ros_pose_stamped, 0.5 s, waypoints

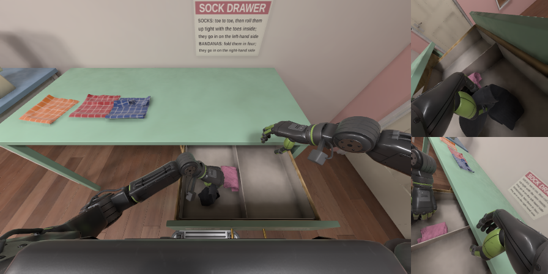R 383 -243 277, 11 10 -99, 77 62 15, 42, tips 15 18 125, 21 76 125, 4 75 125, -13 76 122, -27 78 109. L 305 -40 61, 1 0 -100, 0 100 0, 11, tips 14 -26 126, 22 -52 126, 1 -51 127, -13 -49 122, -27 -49 109. Base. Head 0 52. Camera 96 -2 694, 62 0 -79, 0 -100 0
right_pose: {position: {x: 0.3828, y: -0.2430, z: 0.2765}, orientation: {x: 0.433, y: 0.898, z: 0.068, w: 0.029}}
right_gripper: {position: 0.0420}
right_thumb: {thumb_x: 0.0151, thumb_y: 0.0184, thumb_z: 0.1248}
right_index: {index_x: 0.0210, index_y: 0.0755, index_z: 0.1255}
right_middle: {middle_x: 0.0042, middle_y: 0.0752, middle_z: 0.1254}
right_ring: {ring_x: -0.0126, ring_y: 0.0760, ring_z: 0.1220}
right_little: {little_x: -0.0275, little_y: 0.0781, little_z: 0.1092}
left_pose: {position: {x: 0.3047, y: -0.0404, z: 0.0614}, orientation: {x: 0.002, y: 1.000, z: 0.001, w: 0.005}}
left_gripper: {position: 0.0107}
left_thumb: {thumb_x: 0.0141, thumb_y: -0.0262, thumb_z: 0.1255}
left_index: {index_x: 0.0220, index_y: -0.0525, index_z: 0.1263}
left_middle: {middle_x: 0.0012, middle_y: -0.0513, middle_z: 0.1266}
left_ring: {ring_x: -0.0131, ring_y: -0.0494, ring_z: 0.1224}
left_little: {little_x: -0.0272, little_y: -0.0487, little_z: 0.1092}
base: {forward: 0.0000, left: 0.0000, turn_left: 0.000}
head: {pan: 0.000, tilt: 0.907}

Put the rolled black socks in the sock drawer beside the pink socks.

right_gripper: {position: 0.0422}
right_thumb: {thumb_x: 0.0151, thumb_y: 0.0177, thumb_z: 0.1246}
right_index: {index_x: 0.0210, index_y: 0.0751, index_z: 0.1254}
right_middle: {middle_x: 0.0042, middle_y: 0.0751, middle_z: 0.1255}
right_ring: {ring_x: -0.0127, ring_y: 0.0765, ring_z: 0.1220}
right_little: {little_x: -0.0275, little_y: 0.0786, little_z: 0.1092}
left_pose: {position: {x: 0.3055, y: -0.0423, z: 0.0586}, orientation: {x: -0.002, y: 1.000, z: -0.011, w: 0.005}}
left_gripper: {position: 0.0000}
left_thumb: {thumb_x: 0.0193, thumb_y: -0.0687, thumb_z: 0.1078}
left_index: {index_x: 0.0184, index_y: -0.0288, index_z: 0.1154}
left_middle: {middle_x: 0.0045, middle_y: -0.0387, middle_z: 0.1199}
left_ring: {ring_x: -0.0121, ring_y: -0.0474, ring_z: 0.1218}
left_little: {little_x: -0.0271, little_y: -0.0486, little_z: 0.1092}
